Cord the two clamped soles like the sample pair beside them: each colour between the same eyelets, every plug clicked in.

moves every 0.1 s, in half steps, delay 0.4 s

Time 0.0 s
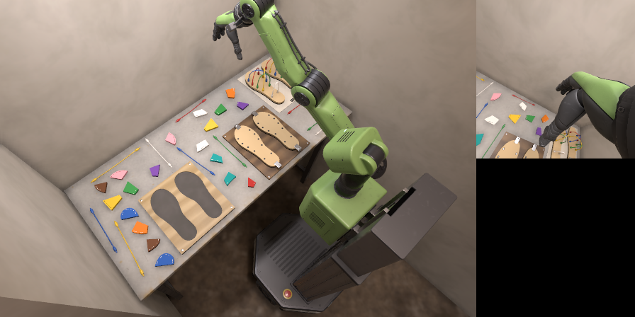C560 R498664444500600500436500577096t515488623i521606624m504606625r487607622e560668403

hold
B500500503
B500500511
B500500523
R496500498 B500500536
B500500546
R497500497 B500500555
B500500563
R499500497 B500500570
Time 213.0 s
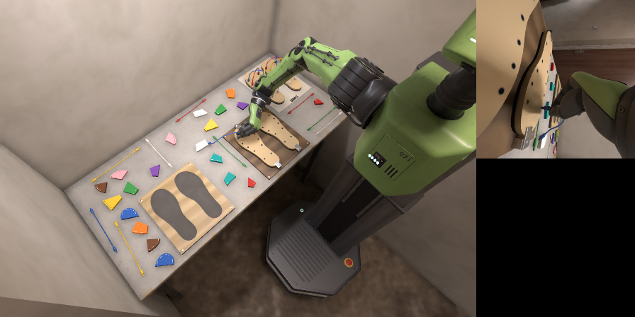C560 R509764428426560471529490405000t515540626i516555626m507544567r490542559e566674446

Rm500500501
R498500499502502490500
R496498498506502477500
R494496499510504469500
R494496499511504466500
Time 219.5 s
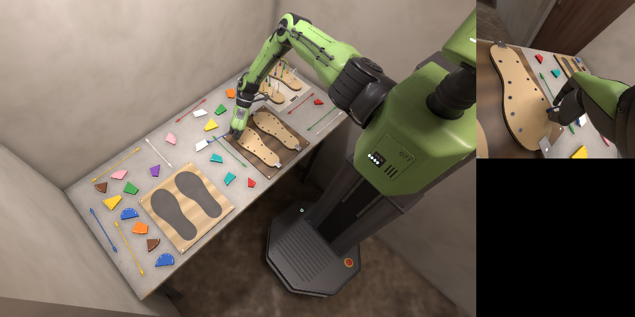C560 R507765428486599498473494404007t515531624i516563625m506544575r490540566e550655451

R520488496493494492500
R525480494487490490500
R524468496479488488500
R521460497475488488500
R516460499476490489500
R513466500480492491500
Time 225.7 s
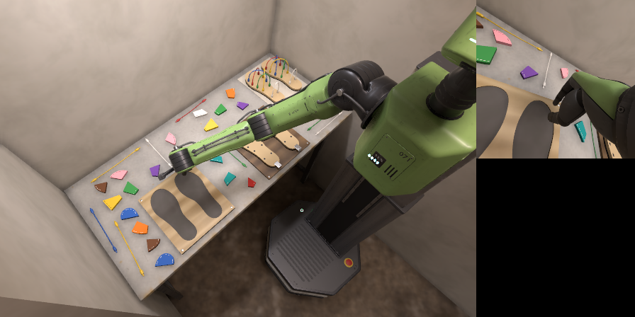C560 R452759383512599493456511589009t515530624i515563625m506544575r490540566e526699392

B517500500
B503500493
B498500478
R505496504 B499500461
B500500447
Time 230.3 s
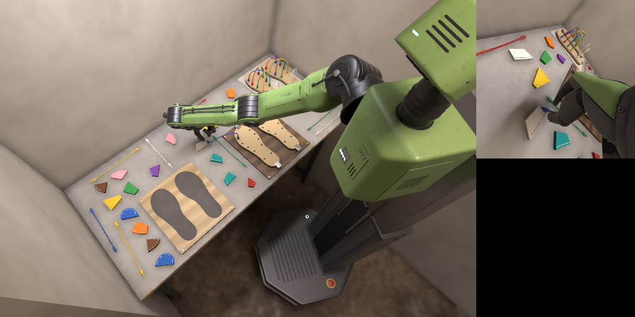C560 R474766426513597481567505574006t515532624i515561625m506544574r490540565e518691401

hold
R500500500500500500500
hold
hold
R505504498t500501500i499502501
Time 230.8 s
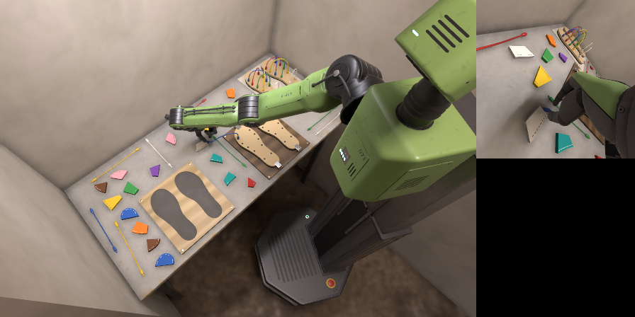C560 R475768426513597480566506574007t515531624i516562625m506544574r490540566e518691401

R509506495501500498500t501505499i500498500r500500499
R510510493t500501500i500499500
R505512494500500500500t500499500i500499500
R504512495
R501508498r500500501
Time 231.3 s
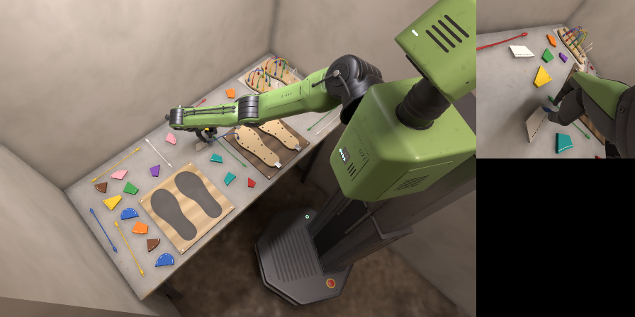C560 R475769426514597481567506574007t515531624i515563625m506544574r490540566e519692401

hold
R500502500
R501500498500500500500
R501500498t500505500i500495500
R500500500
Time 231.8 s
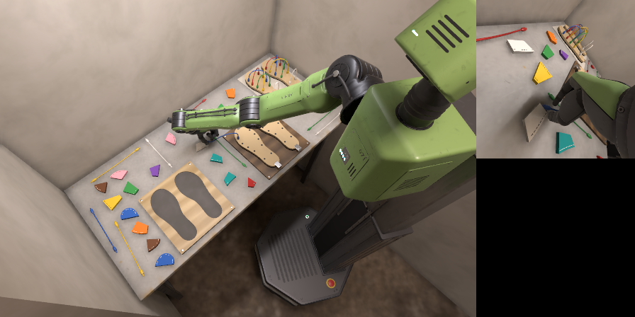C560 R476771425514597480567506574007t515531624i516562625m506544574r490540566e519692400

Ri500495500
Rt500504500i501494500
Rt500504500i501495500
Rt500504500i501494499
Rt500504500i501494499
Rt500505500
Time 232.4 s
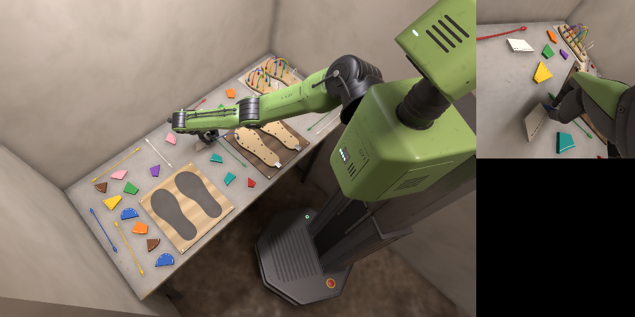C560 R476771425514597480567506574000t515536624i516557626m506544574r490540566e519692400

Rt500506500i501494499
Rt500508499i501494498
Rt500506499i500496499
Rt501509497i501492498m500500499r500500499
Rt501510496i502490496m500500497r500500497
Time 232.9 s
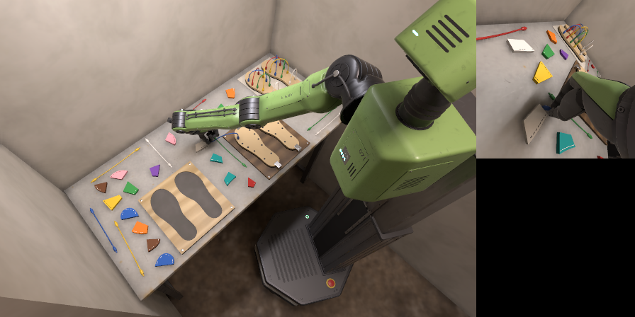C560 R476771425514597480567506574000t515538625i517553626m506544574r490540566e519692400

Rt501507497i501492497
Rm500500497r500500497
Rm501500497r500500497
hold
Rr500501498
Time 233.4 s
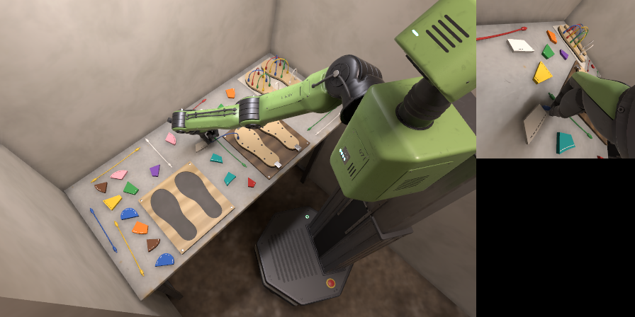C560 R476771425514597480567506574000t515539625i517553626m506544572r490540565e519692400

Rm500500499
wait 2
Rt501507498i501494498
Rt500502499i500500499m500500503r500499502
Rt500496499i499506500m500500505r500499505
Rt500494499i499508500m500500506r500499505
Rt500493499i499508500
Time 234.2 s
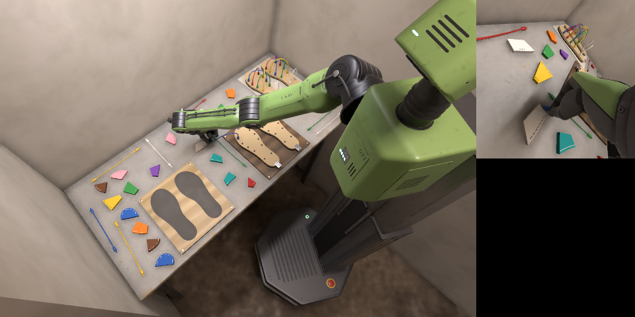C560 R476771425514597480567506574000t515539625i516553626m507544568r490541561e519692400

Rt500496500i499504500
hold
hold
hold
hold
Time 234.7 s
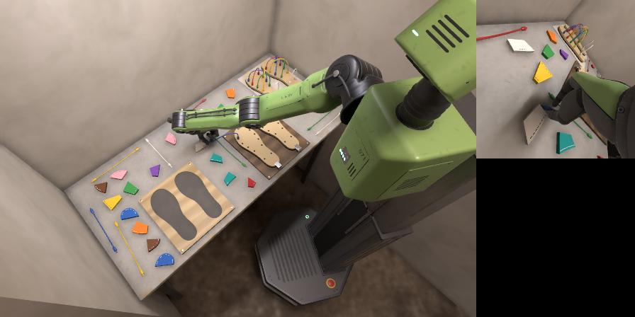C560 R476771425514597480567506574005t515533624i515561625m507544574r490540566e519692400

hold
R501500498t500505500i500496500
Ri500495500
Rt500505500i500495500
Rt500505500i501494500
Rt500504500i501494500
Rt500505500i501494499
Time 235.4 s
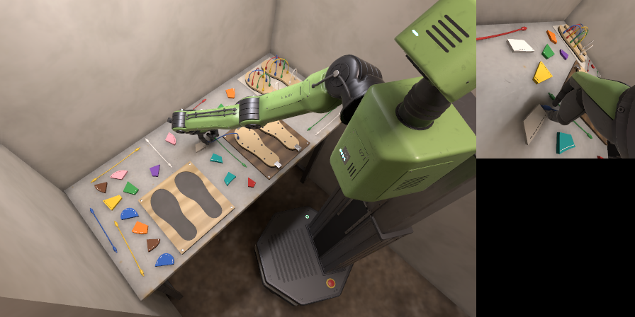C560 R476771424514597480567506574002t515534624i516559626m507544574r490540566e519692400

Rt500506500i501493498
Rt500507499
Rt500508499
Rt501506498i501496499
Rt501510496i501491497m500500498r500500499
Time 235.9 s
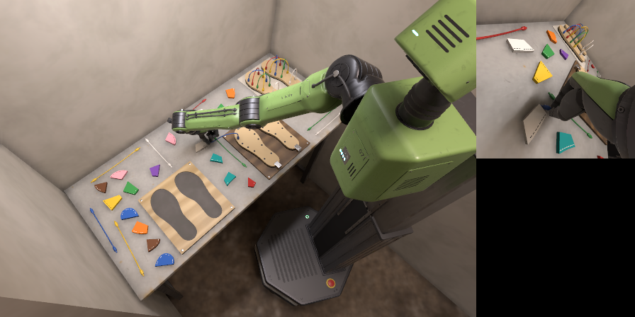C560 R476771424514597480567506574000t515539625i516554626m507544574r490540566e519692400

Rt501513495i502487496m500500497r500500497
Rt501510497i502490497m500500497
Rt501507498i501494498m500500497r500500497
Rm500500497r500500497
Rm500500497r500501498
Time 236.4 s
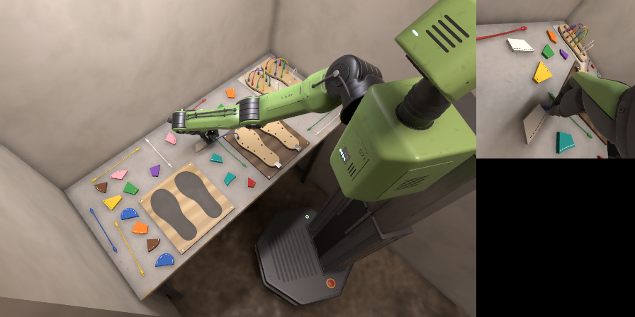C560 R476771424514597480567506574000t515541625i516553626m507544574r490540565e519692400

Rt501510498i501494498r500501498
hold
Ri501495498
Rt501511497
Rt501514496i501492497m500500499
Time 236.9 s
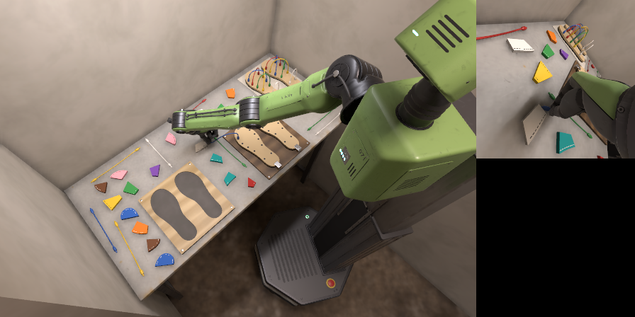C560 R476771424514597480567506574000t515540625i517550625m507544569r490541561e519692400

Rt502515496i501491497m500500498r500501499
Rt502516496i501490497m500500498r500501498
Rt502513496i501493497r500500499
Rt502504498i500501499m500500503r500499503
Rt502493499i499511501m500500502r500498506
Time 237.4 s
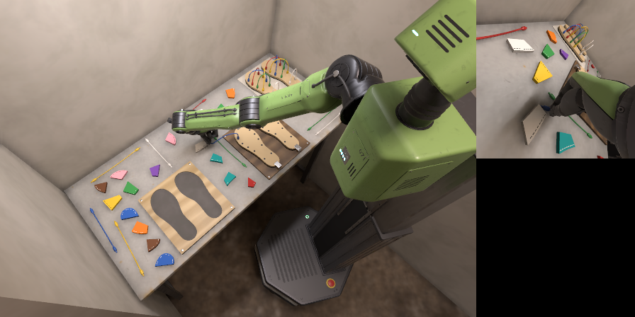C560 R476771424514597480567506574000t513540626i517549625m507544568r490541560e519692400

Rt502490498i498517501m500500506r500499506
Ri498513500m500500506r500500505
hold
Rr500500501
hold
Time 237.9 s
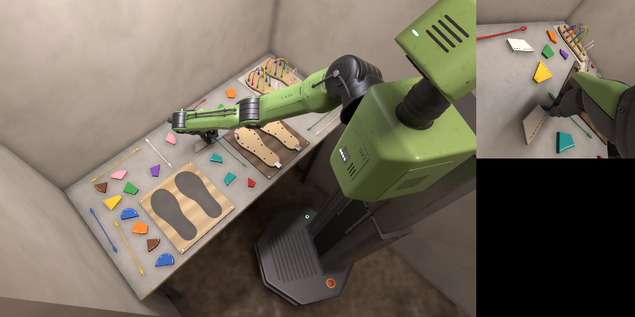C560 R476771424514597480567506574000t514538625i516554626m507544569r490540563e519692400

hold
hold
hold
R498486504
R495468506501500498500
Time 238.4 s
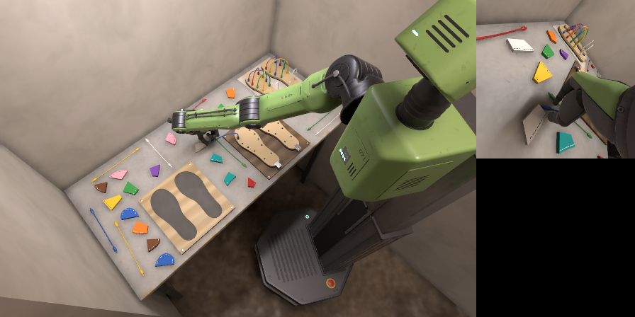C560 R476771424514597480567506574009t515530624i515564626m507544574r490540566e519692400

R494450508499500493500
R494440508497502488500
R493442506495502487500
R496454505494502489500
R499470502
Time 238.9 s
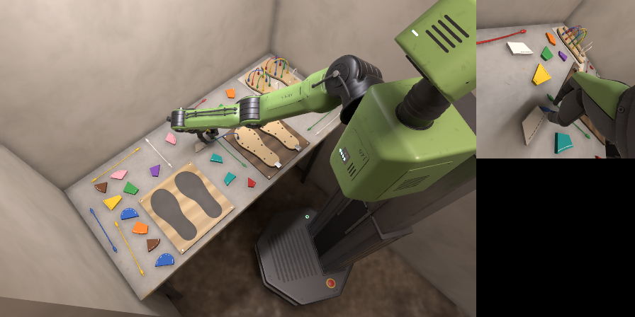C560 R476767425515597481567504574009t515530624i515564626m507544574r490540566e519692401

R499482502497502497500
R502492501
R500496500
R500500500500500500500
R500500500
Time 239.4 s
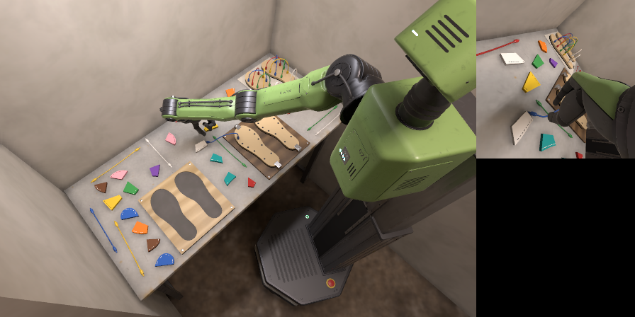C560 R475755427523595477568501573009t515530624i515564626m507544574r490540566e515687403

R500502500
R499512497502498505500
R499528493506494511500
R500538491508492517500
R500540491507492519500
R499532493506494516500
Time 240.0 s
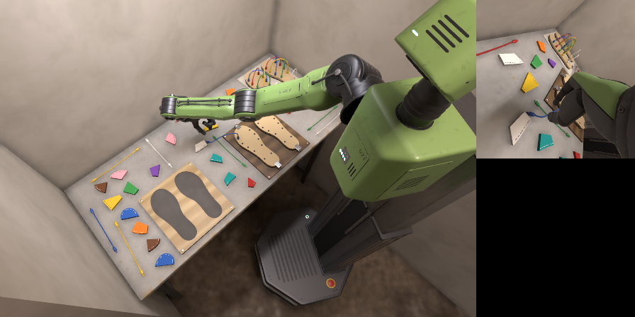C560 R475755427524594477568501573009t515530624i515564626m507544574r490540566e515688403

R500522496505496513500
R499512497503498508500
R501506498502498505500
R501502498
hold
